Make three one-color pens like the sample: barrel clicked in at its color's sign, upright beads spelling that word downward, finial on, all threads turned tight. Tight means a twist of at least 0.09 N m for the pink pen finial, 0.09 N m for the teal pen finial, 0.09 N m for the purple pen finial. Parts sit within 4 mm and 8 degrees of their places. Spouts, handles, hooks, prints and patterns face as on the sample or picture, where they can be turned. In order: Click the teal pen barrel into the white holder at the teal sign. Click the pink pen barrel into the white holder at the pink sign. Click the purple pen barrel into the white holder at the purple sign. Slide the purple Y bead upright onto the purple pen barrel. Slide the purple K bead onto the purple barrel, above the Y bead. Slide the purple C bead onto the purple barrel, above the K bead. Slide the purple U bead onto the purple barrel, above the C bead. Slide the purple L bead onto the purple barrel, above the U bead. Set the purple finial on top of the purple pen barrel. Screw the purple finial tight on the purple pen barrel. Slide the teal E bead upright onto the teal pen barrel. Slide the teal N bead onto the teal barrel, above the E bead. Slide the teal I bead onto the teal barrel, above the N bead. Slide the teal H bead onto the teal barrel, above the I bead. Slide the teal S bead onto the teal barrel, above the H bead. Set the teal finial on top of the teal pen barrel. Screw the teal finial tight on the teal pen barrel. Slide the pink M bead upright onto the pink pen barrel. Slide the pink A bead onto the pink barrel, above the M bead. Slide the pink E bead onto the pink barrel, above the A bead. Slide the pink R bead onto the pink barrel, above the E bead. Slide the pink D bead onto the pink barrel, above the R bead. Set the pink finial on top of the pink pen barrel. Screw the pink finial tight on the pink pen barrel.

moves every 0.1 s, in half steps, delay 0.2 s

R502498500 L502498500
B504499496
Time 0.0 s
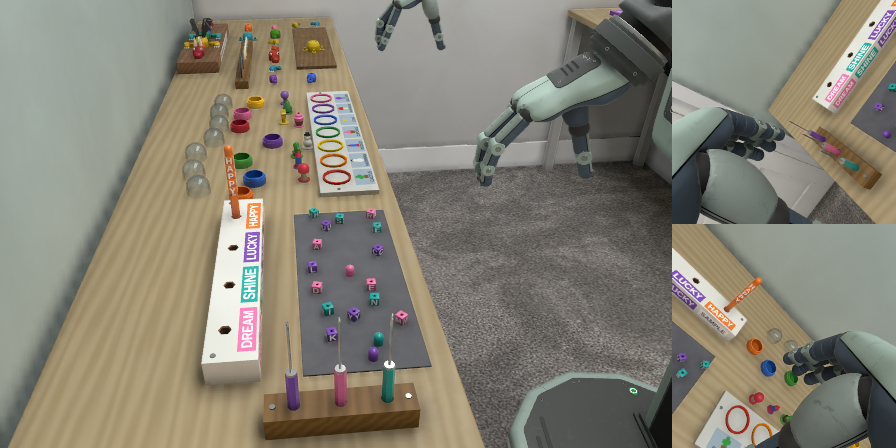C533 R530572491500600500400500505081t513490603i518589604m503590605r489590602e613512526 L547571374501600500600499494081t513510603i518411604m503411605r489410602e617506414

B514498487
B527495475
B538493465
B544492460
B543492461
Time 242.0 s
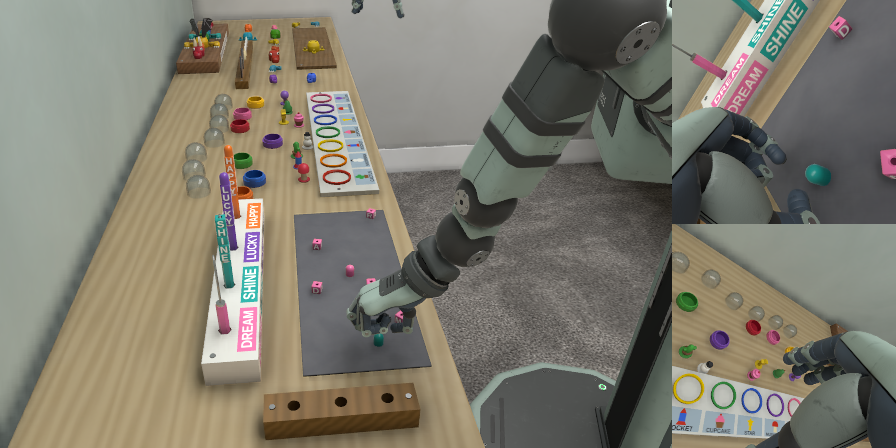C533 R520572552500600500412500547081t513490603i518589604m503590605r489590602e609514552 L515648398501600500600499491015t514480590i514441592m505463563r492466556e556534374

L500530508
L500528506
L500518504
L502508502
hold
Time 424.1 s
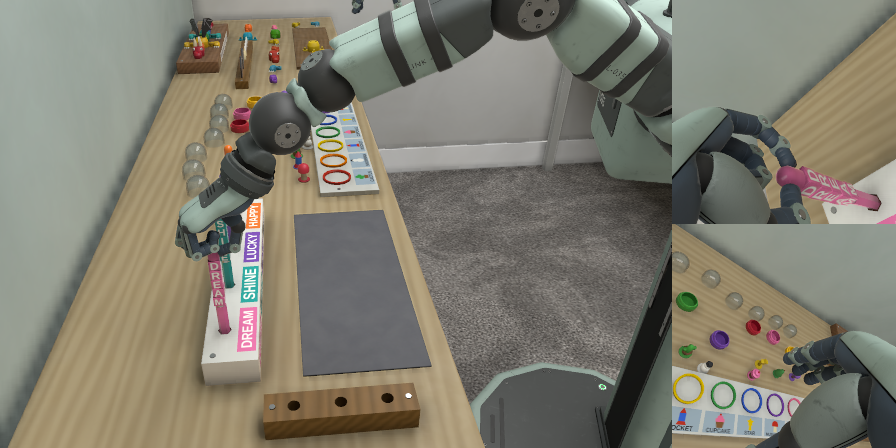C533 R520572552500600500412500547081t513490603i518589604m503590605r489590602e609514552 L459614398501600499596499528002t510472590i520452592m505464561r492466554e547534399

Lt500498499i501503498
Lt497502500i502498500
Lt496503500i503496500
Lt498503500i501496500
Lt503503500i497496500
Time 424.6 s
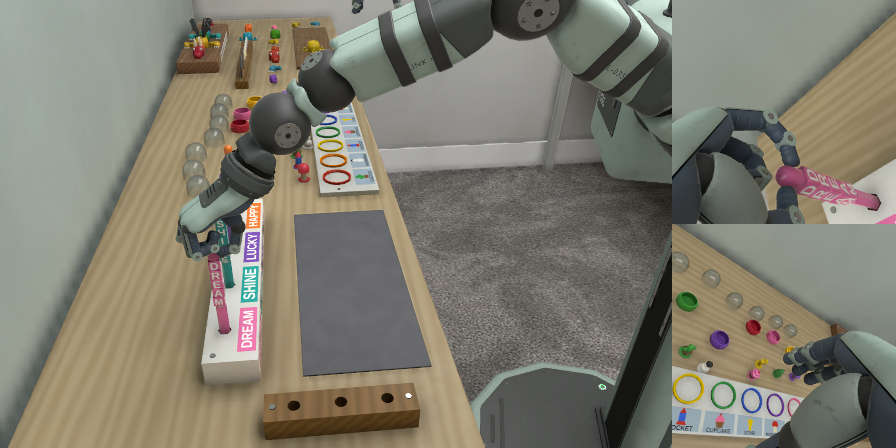C533 R520572552500600500412500547081t513490603i518589604m503590605r489590602e609514552 L459614398501600499596499528002t507472590i523452591m505464561r492466554e547534399

Lt507503500i493496500
Lt509502500i493497500
Lt499500500i501500500
Lt502501500i499499500m500500501r500500501
Lt502501500i497498500m500500502
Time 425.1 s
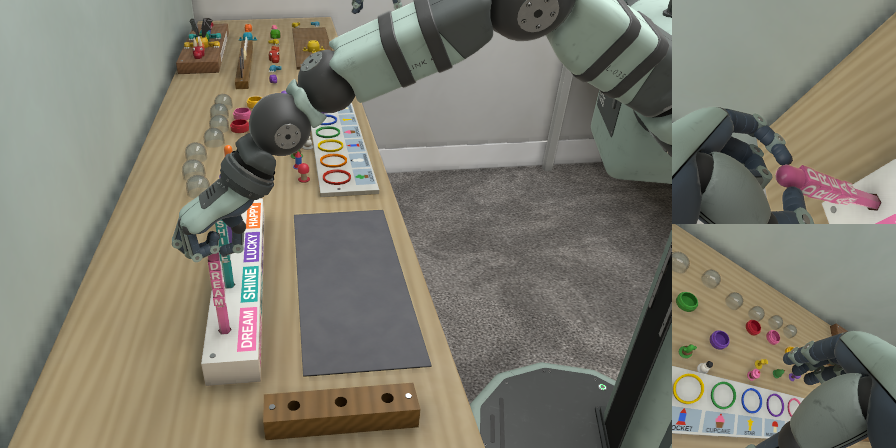C533 R520572552500600500412500547081t513490603i518589604m503590605r489590602e609514552 L459614397501600499596499528009t513476590i518446591m505464561r492466554e547534399

hold
L502500500
L504502502
L504502502i499500500
hold
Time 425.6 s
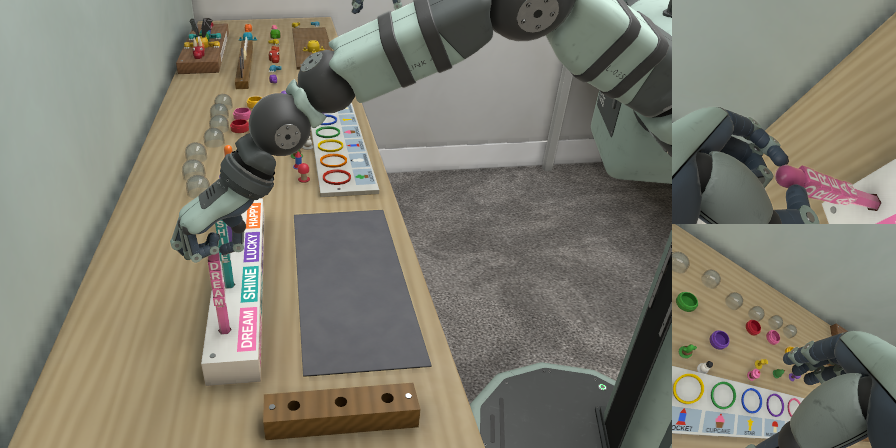C533 R520572552500600500412500547081t513490603i518589604m503590605r489590602e609514552 L459615397501600499596499528010t514477590i515444591m505464562r492466555e547534399

hold
Lt500498500i500502500
Lt500495500i501505500
hold
Li501505500
Lt500503500i500505500
Lt500501499i500502499
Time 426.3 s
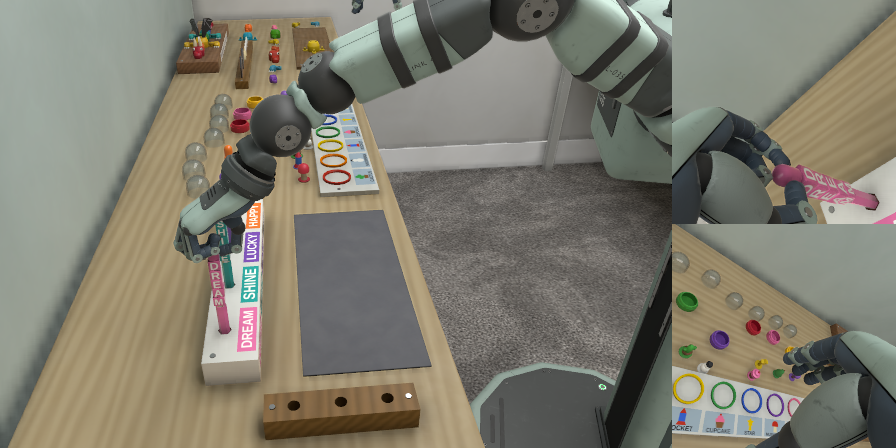C533 R520572552500600500412500547081t513490603i518589604m503590605r489590602e609514552 L459615398501600499596499528005t515473590i515449592m505464562r492466555e547534399

Lt500498498i500503498m500500498r500500498
Lm500500497
Lt501496499i501504498r500500498
Lm500500497r500500498
Lm500500497r500500498
Lt500497499r500500498
Lm500500497r500500498
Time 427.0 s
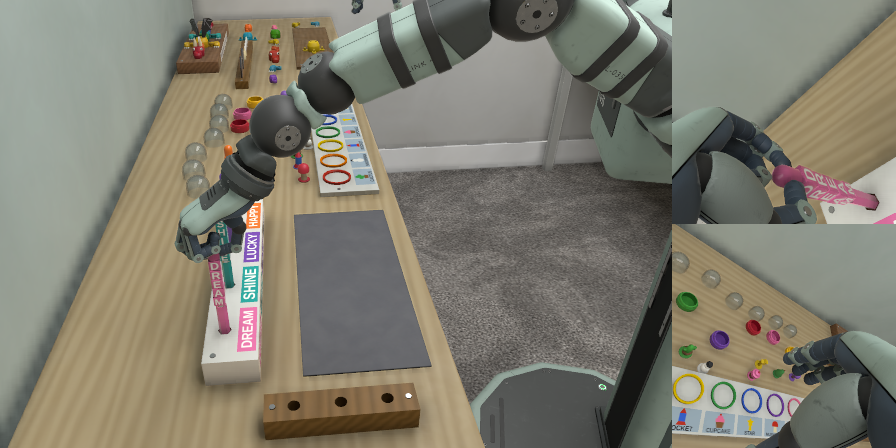C533 R520572552500600500412500547081t513490603i518589604m503590605r489590602e609514552 L459615398501600499596499528004t515474590i515450591m506464559r492466553e547534399

Lr500500498
hold
Lm500499498r500499498
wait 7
Li500503499m500500501r500500501
Lt500501500i500497500m500500502
Lt500503500i500495500r500500502
Lt501503500m500500502r500501502
